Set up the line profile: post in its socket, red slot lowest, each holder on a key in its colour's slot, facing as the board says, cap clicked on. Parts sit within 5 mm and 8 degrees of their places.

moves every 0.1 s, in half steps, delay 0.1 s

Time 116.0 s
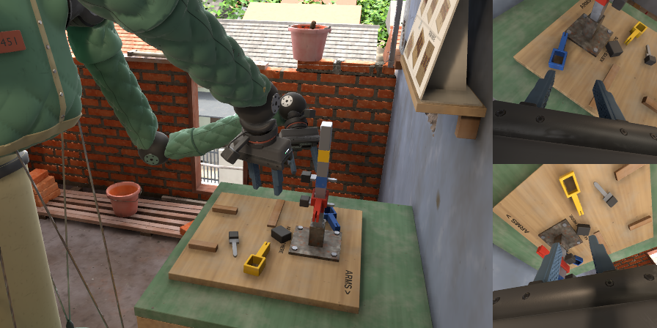C526 R514615458511597519413500549042e445490364 L549639528513565425401500483059e426647599

R453496438491480503500e473504465 L543542460511506500500
R466494457e481504477 L520528474
R478496474500498500500e491510486 L507518485
hold
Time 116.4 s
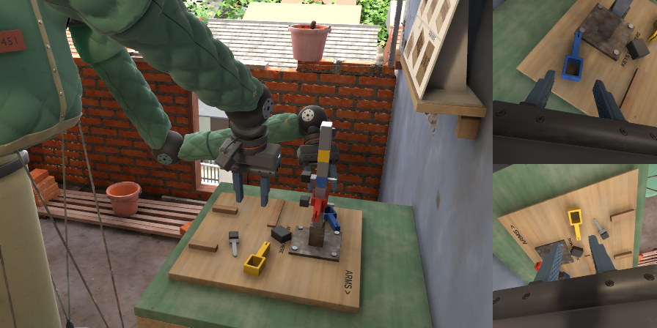C526 R506615446505599513405500533042e438488356 L558648520509571430401500487059e437645594

L499500498
hold
hold
hold
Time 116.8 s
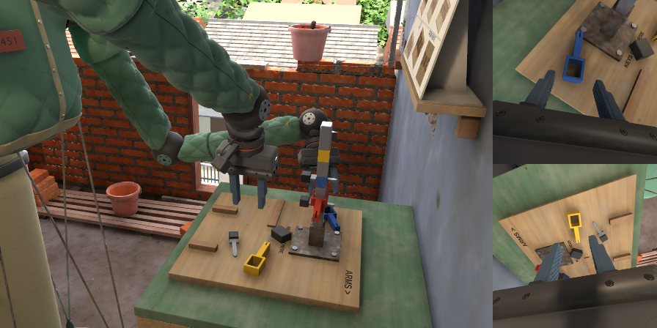C526 R505615445505599514405500532042e437488355 L559650519509571430401500487059e437645593

hold
L496494499
L496492499
hold
hold
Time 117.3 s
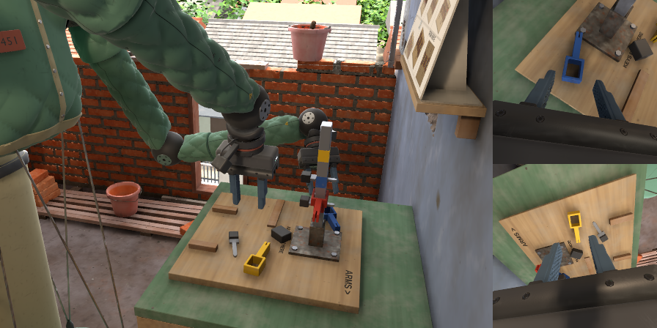C526 R505615445505599514405500532042e437488355 L559649519509571430401500487059e437645593

hold
L498504494
L499514490
L499528485500498500500
L500536483
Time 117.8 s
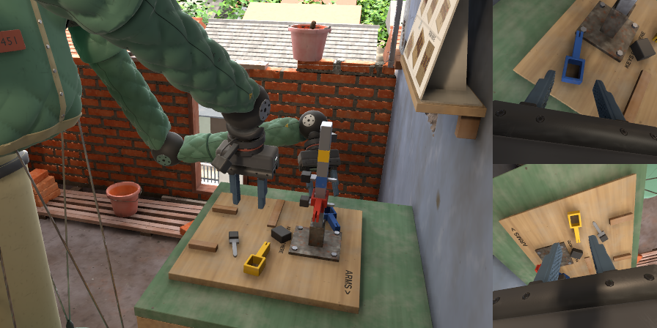C526 R505615445505599514405500532042e437488355 L559651518510571430401500487059e437646593

L498536484
L499532485e505506479
L499518492
L498510494
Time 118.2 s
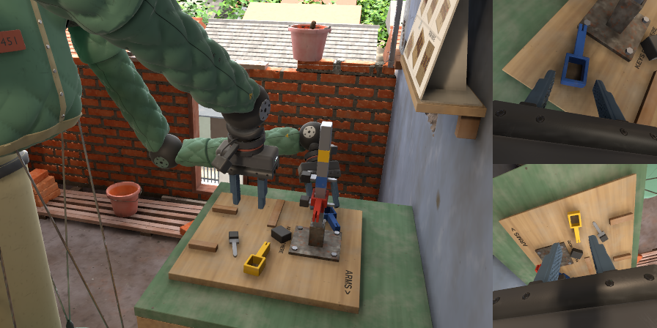C526 R505615445505599514405500532042e437488355 L559659515510571430401500486059e435647591

hold
hold
L498496501500500500460
L497496499500500500460
L497496499500500500460
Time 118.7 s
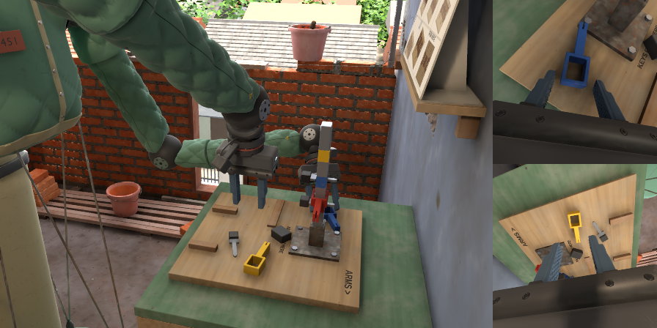C526 R505615445505599514405500532042e437488355 L559660514510571430401500486059e435647590

L497496499500500500460
L498496501500500500463
hold
hold
hold
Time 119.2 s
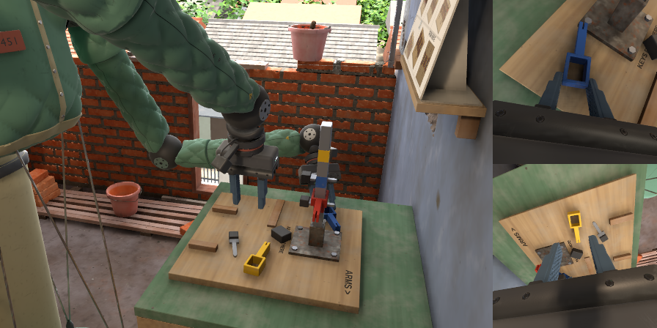C526 R505615445505599514405500532042e437488355 L559660515510571430401500486037e435647590

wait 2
L499484496
L501466496
L507436489e536490487
L512410479e550484480
L518390468e564478476
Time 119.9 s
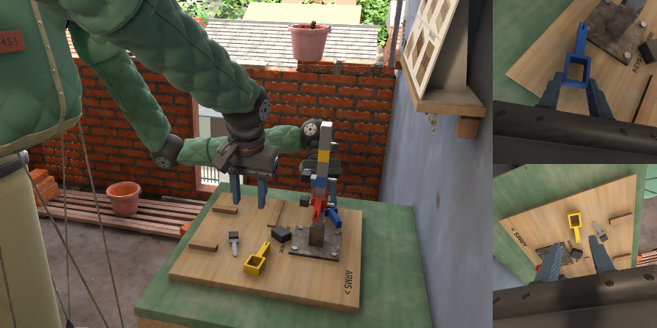C526 R505615445505599514405500532042e437488355 L560654514510571430401500486037e438646590

L519386464e571474473
L520380459e575472467
L517382458e577470465
L516378454499502498500e580466461
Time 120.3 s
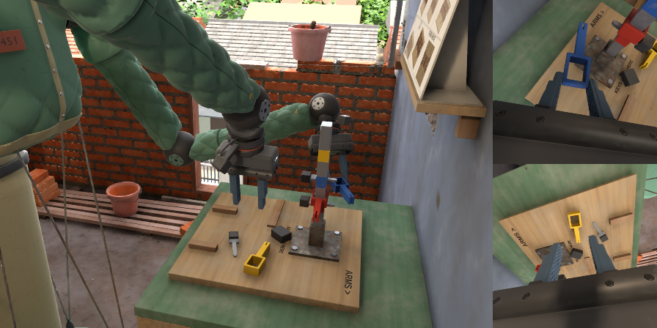C526 R505615445505599514405500532042e437488355 L564632507510571430401500486037e450642586

L509382454500506500500e579464460
L502378453500512500500e582456456
L495380451498516501500e585442483
L485384450498524501500e591424519
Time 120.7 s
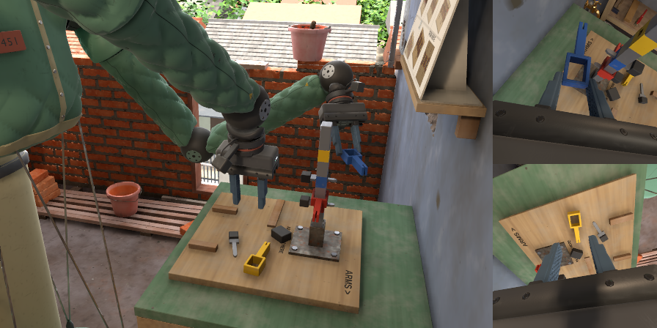C526 R505615445505599514405500532042e437488355 L567607497507571430400500490037e465635579

L473386452500530500500e594412537
L455392456500536500500e588406546
L439400458498540501500e580404546
L427434466498534501500e546440528
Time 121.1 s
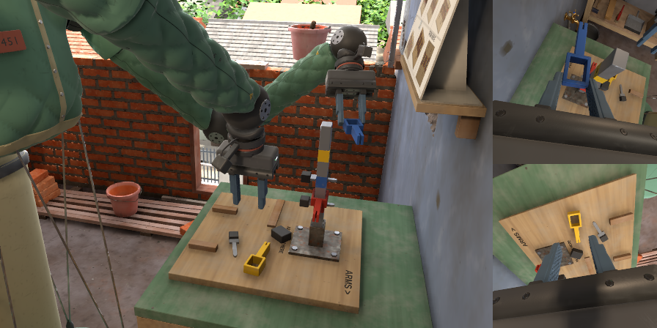C526 R505615445505599514405500532042e437488355 L562584487493571430401500510037e483618586

L423468474498524501500e519470523
L443500484498512501500e500488525
L471514495e498490524
L489514500e498496511
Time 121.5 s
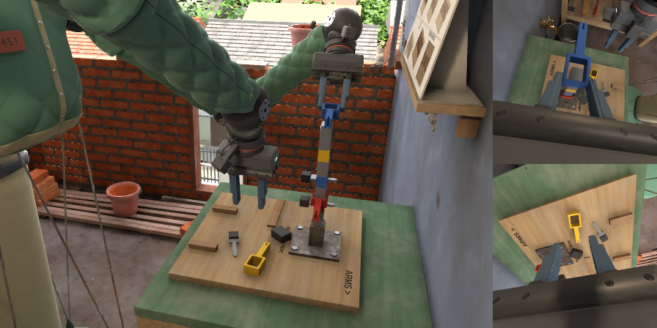C526 R505615445505599514405500532042e437488355 L549576482481571432404500528037e488609594

hold
hold
hold
L496498499
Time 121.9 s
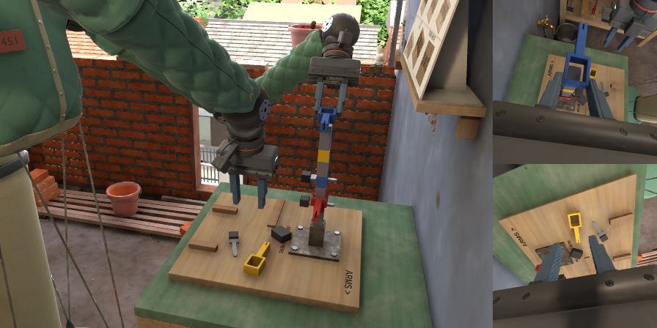C526 R505615445505599514405500532042e437488355 L548578482480571432404500528037e487609596

L496502499
L495510498
L497520497500502500500
L497536499
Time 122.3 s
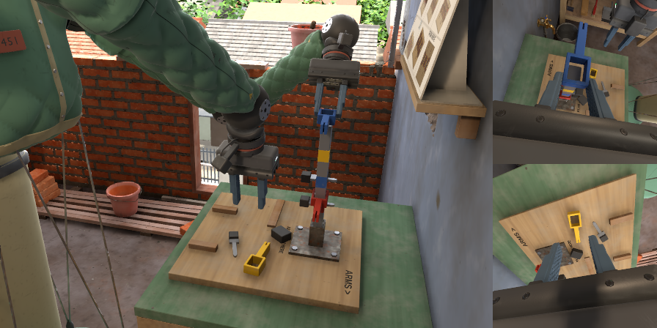C526 R505615445505599514405500532042e437488355 L548580482480571432404500528037e487609597

L497552499
L497570499e474530498
L497582499e470534498
L496588499e470532498
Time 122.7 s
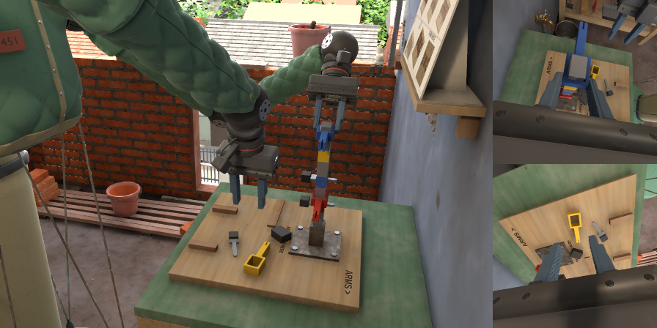C526 R505615445505599514405500532042e437488355 L548591481480571432404500529037e482613598

L496584499e471528497
L496572499e477524495
L497556499e485518493
L497534499
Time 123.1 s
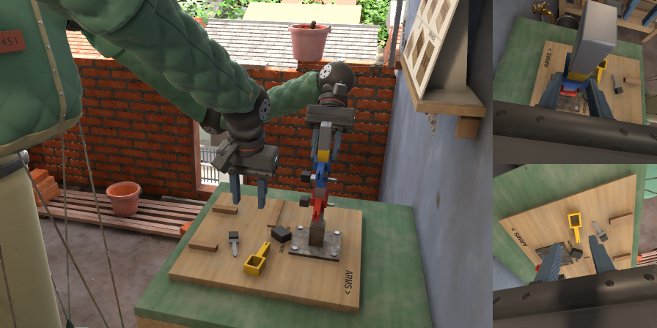C526 R505615445505599514405500532042e437488355 L548608481479570432404500529037e475619600

L497516499
hold
hold
hold
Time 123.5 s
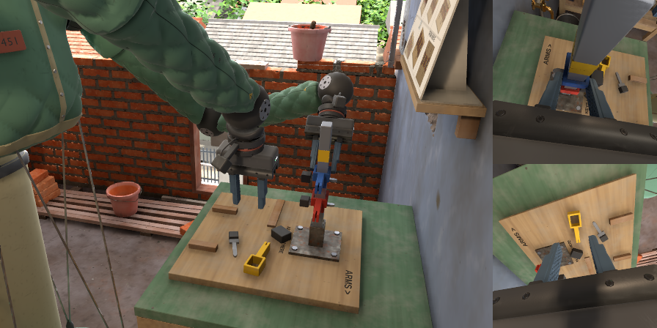C526 R505615445505599514405500532042e437488355 L548614481480570432404500529037e474621600

L496498499500500500519
hold
hold
hold
L497496499
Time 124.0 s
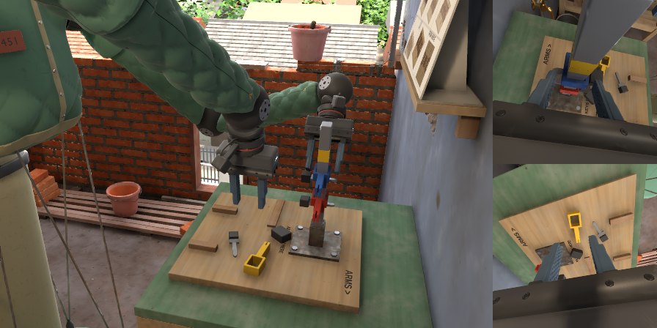C526 R505615445505599514405500532042e437488355 L548614481480570432404500529056e473621600

hold
R494496494e501524491 L499494503
R490494482e488542470 L500490513
R481494464494490502500e481542464 L498490530
R472496444489472504500e483522474 L491498548
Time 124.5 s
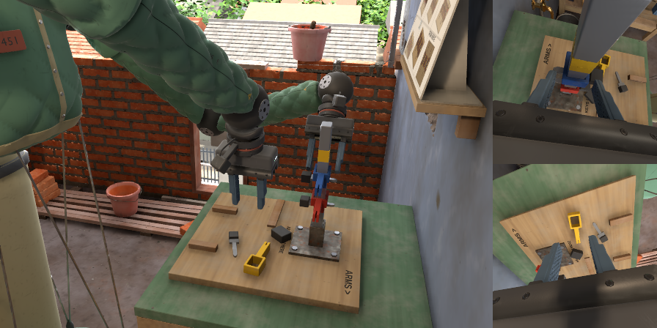C526 R504614443505599513405500532042e435490352 L548613483479570432404500529056e474620601

R469494435480454503500 L472522554502496499497
R469494437471440502500e494498494 L444554545504492499500
R474492443466432499500e498512494 L417576523506488498500
R480492448467430497500e499506498 L406580503508482497497
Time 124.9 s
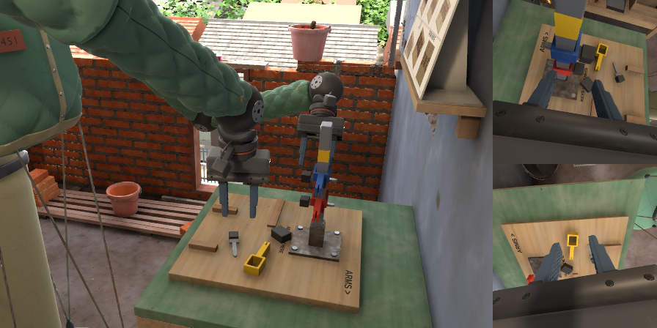C526 R499614431501600501400501504042e431490348 L543618492482571432403500526053e466621611

R484490448468430492500e496504495 L398576487510478499494e419540522
R487488451468430488500e487520481 L393568480510476499500e420538513
R490486459472436487500e482518479 L390560477510474499500e422536508
R490486465478444486500e480508479 L384554473513474500500e423538504
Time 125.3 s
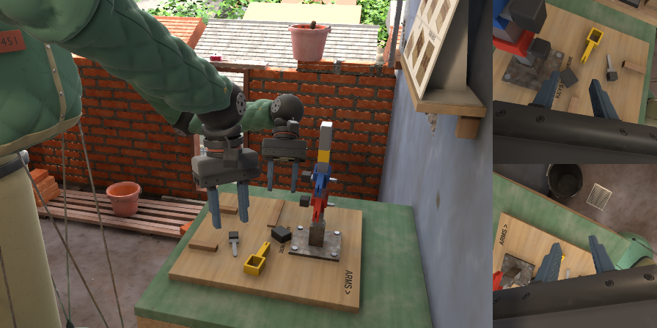C526 R496612421511597480411501455042e427491344 L523634491492576435401500512047e448629619

R493484473483458489500e477514476 L389544473511476500500e432536492
R493486479490474491500e476524474 L402536473508482499500e440534485
R493492486496488495500e485524480 L428534476506488500500
L460528482
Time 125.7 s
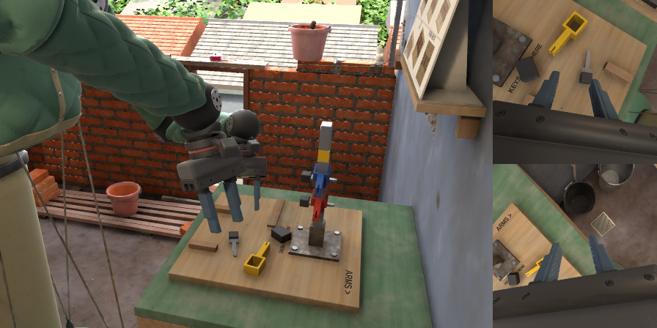C526 R495609415526593474430500429042e421493339 L501644486503580440400500495047e431636620

L482520490
hold
hold
hold
